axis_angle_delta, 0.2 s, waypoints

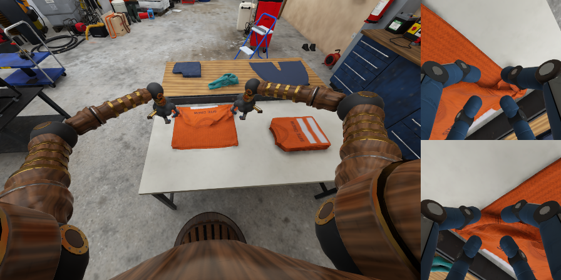R 821 -283 138, 32 0 -95, 0 100 0, 45, tips 0 -32 179, 32 0 178, 0 33 179, -33 0 179. L 830 220 137, 31 0 -95, 0 100 0, 45, tips 0 32 179, 32 0 179, 0 -32 179, -32 0 179. Base. Head -5 55. Camera 111 -7 846, 57 -5 -82, -9 -100 0

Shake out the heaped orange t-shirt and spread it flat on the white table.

right position: -5.2 1.5 -0.3; rotation: -0.01 1.00 0.00 5.1; gripper: 4.5; index: 0.0 0.0 0.0; middle: 0.0 0.0 0.0; ring: -0.1 0.0 0.0
left position: -4.8 -0.4 -0.3; rotation: -0.01 1.00 0.00 5.1; gripper: 4.5; thumb: 0.0 0.0 0.0; index: 0.0 0.0 0.0; middle: 0.0 -0.1 0.0; ring: 0.0 0.0 0.0
base: 0.0 0.0 0.0
head: -0.1 0.1
